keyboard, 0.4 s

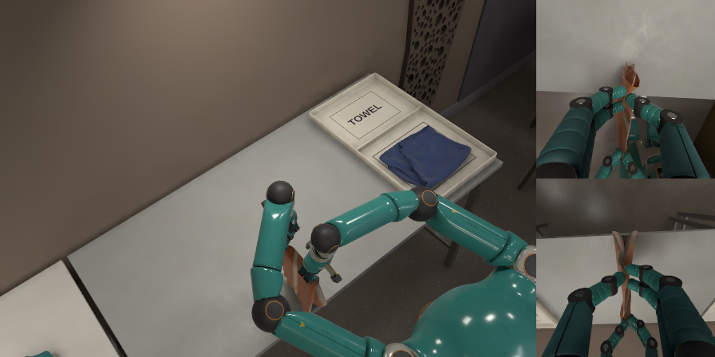R 36 1305 727, -11 98 16, -79 1 -61, 0, tips 0 -8 145, 12 8 147, -12 8 146. L -45 1305 829, 0 100 1, 79 -1 62, 0, tips 0 8 144, 12 -7 146, -12 -6 146. Base. Camera 2367, -6 77 63, 100 7 0

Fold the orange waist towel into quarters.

R> d16 f5 w12 q1 L> d15 f6 w12
